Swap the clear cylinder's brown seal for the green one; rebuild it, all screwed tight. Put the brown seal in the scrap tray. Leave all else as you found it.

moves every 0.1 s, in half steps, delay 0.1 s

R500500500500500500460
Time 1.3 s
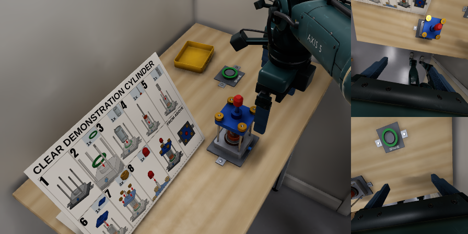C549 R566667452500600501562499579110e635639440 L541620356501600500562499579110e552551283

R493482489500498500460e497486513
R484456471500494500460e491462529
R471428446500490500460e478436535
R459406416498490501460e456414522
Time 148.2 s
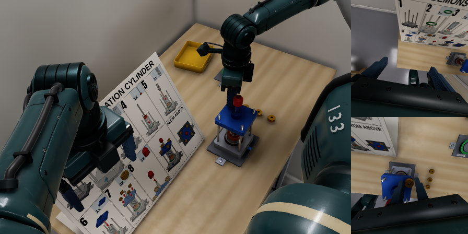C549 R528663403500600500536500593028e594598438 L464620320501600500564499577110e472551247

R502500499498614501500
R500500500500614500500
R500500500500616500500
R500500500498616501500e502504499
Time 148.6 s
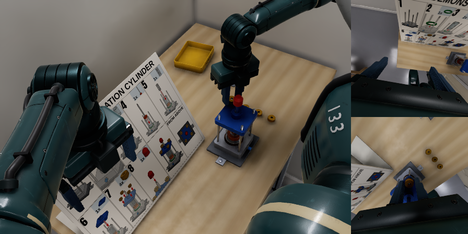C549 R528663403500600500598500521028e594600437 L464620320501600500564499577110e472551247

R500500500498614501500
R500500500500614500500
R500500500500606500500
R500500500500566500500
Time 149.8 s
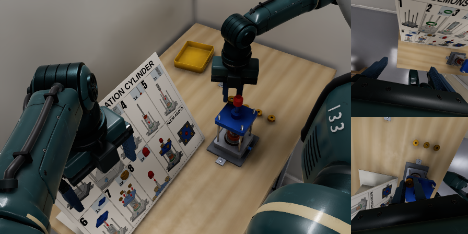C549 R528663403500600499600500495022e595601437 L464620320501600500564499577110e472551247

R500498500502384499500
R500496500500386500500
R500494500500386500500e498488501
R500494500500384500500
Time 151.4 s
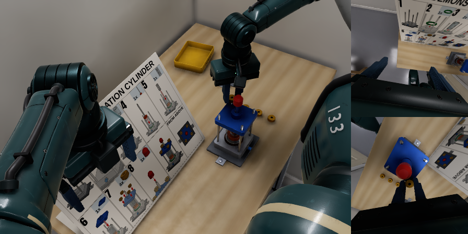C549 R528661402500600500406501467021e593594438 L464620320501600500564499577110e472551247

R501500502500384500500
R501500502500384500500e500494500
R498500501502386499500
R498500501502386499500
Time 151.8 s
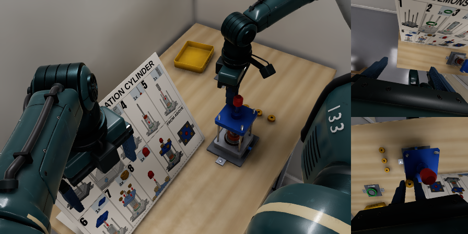C549 R528661403500600500476500403021e593593438 L464620320501600500564499577110e472551247

R500500500500394500500e502492501
R498500501501434502500
R500500500500476500500
hold
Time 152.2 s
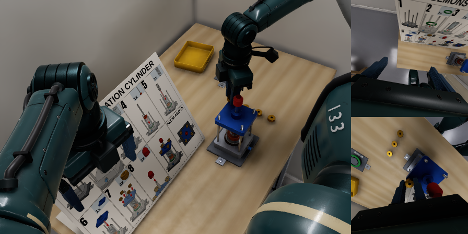C549 R528661403500600500527501404021e593592438 L464620320501600500564499577110e472551247

hold
R500482500500548500500
R500466500501596502500
R500472500501610502500
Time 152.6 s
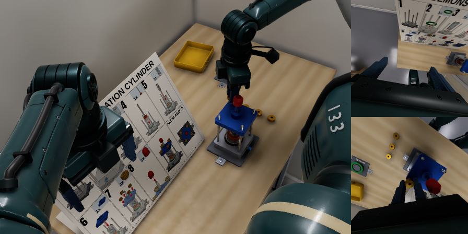C549 R528659403500600500502500400021e593592438 L464620320501600500564499577110e472551247

R501490504498610501500e499494498
R505500519498610501500e508496500
R511500541500610500500e523500502
R519502572500610500500e545504505
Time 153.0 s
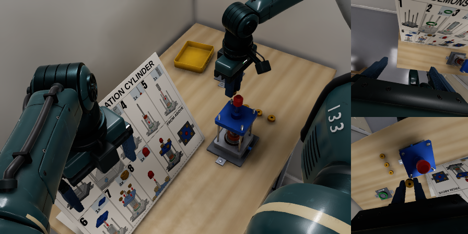C549 R529656406500600501427500432021e595590438 L463620320501600500564499577110e472551247

R523512597498610501500e555506504
R523550597498612501500e544520501
R520590584500610500500e527536499
R512608553500610500500e508542498
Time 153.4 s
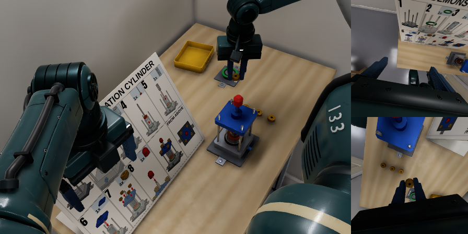C549 R534667427501600500402501521021e606595439 L464620320501600500564499577110e472551247

R506608523500610500500e491544496
R502602506502610499500e482548494
R498592501502610499500e486544493
R498570499501610502500e488536493
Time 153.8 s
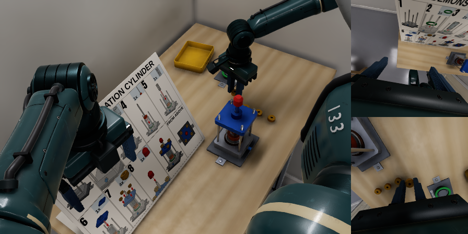C549 R535687430501600500442501582021e604603438 L464620320501600500564499577110e472551247

R500544500501604502500e495524495
R499520498500564500500
hold
hold
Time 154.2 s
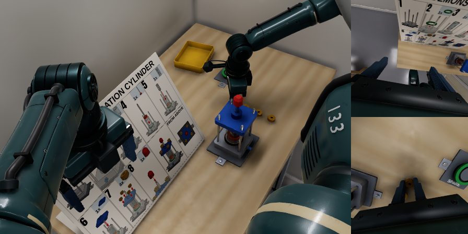C549 R535696430501600500498500600021e602608437 L464620320501600500564499577110e472551247

hold
R500500500499502502514 L500500500500500500460
R500494500498504501513 L500500500498500501460
R500472500500514500500 L500500500498500501460
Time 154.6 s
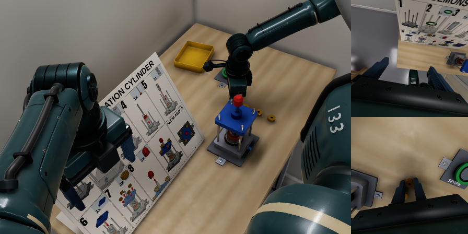C549 R535695430500600499500501600031e603608437 L464620320501600500564500577096e472551247

R502444501500524500500 L500500500500500500460
R520418505500530500500 L500500500500500500460
R542400510500532500500 L500500500500500500466
R575394518500532500500
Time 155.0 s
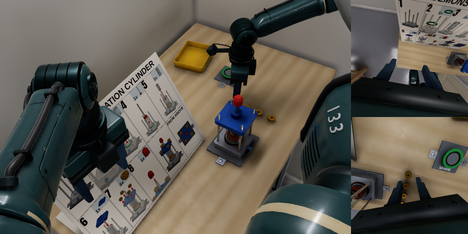C549 R538681431500600500518500598034e607604438 L463620320501600500564500577064e472550247

R601394523499532498500
R607400523499532498500
R597412522500530500500
R568448515498530499500
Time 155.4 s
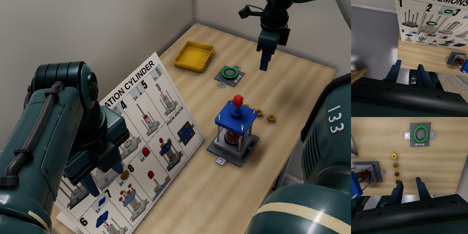C549 R558658436499600500542500591034e630595435 L464620320501600500564500577044e472551247

R537484509498530499500
R516500504499518498500
hold
hold
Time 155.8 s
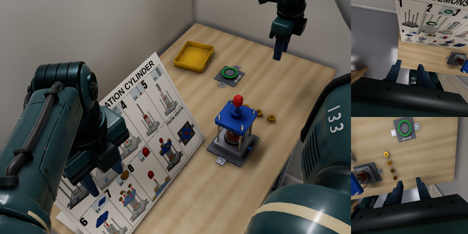C549 R566654438500600500557500582034e640593431 L463620320501600500564500577044e472551247

R501500502500500500500
hold
R500500500 L499500498
L495498495502496501500
L492496492504492501500
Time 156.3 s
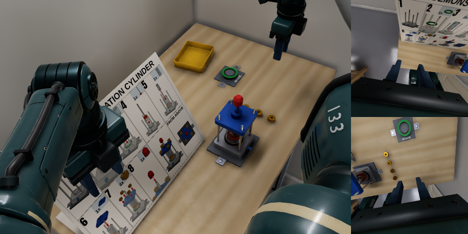C549 R566654438500600500557500582034e640593431 L463620320501600500564500577044e472551247

L489496490506490500500e507504480
L484494488508486500500e509504473
L481494484510482497500e509510464
L478494481514480496500e512516460
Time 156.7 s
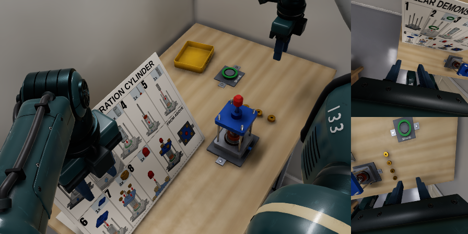C549 R566654438500600500557500582034e640593431 L460619317500600505556495583044e474552241

L476494479516476498500e514522453
L478494479518474497500e514528451
L478496479521474494500e515534448
L478498481523472492500e516540450
